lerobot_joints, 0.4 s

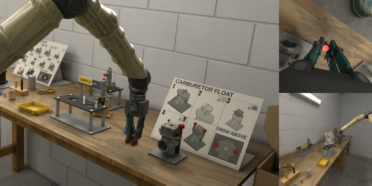R joints 138 11 21 93 -28 -51 -4, 801 -139 87, 1 0 -100, -52 85 0, 18. Torso joints 564. Base. Camera 117 -1130 595, 55 79 -27, 83 -55 9
{"j1.pos": 138.1, "j2.pos": 10.6, "j3.pos": 20.6, "j4.pos": 93.5, "j5.pos": -27.8, "j6.pos": -51.1, "j7.pos": -4.3, "grip.pos": 16, "t1.pos": 564.5, "forward.pos": 0.0, "left.pos": 0.0, "turn_left.pos": 0.0}

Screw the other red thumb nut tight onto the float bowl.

{"j1.pos": 134.6, "j2.pos": 18.9, "j3.pos": 32.3, "j4.pos": 88.9, "j5.pos": -40.5, "j6.pos": -61.7, "j7.pos": -47.1, "grip.pos": 9, "t1.pos": 564.8, "forward.pos": 0.0, "left.pos": 0.0, "turn_left.pos": 0.0}
